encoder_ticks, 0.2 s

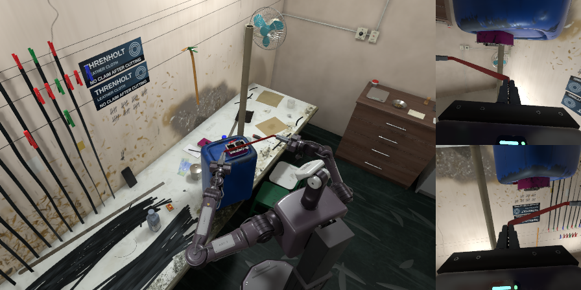R joints 16 39 14 130 -52 -15 71, 543 -179 590, 82 57 0, -57 82 0, 2. L joints 3 80 4 132 -12 -7 88, 542 184 590, 82 -57 0, 57 82 0, 2. Torso joints 699. Base. Camera -425 678 1706, 65 -31 -69, -42 -91 1
2225,2488,2212,3526,1455,1877,2859,2,2086,2963,2094,3549,1915,1966,3047,2,699,0,0,2048

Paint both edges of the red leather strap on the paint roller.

2223,2487,2215,3527,1457,1876,2857,0,2089,2961,2089,3549,1918,1961,3045,0,699,-2,13,2046
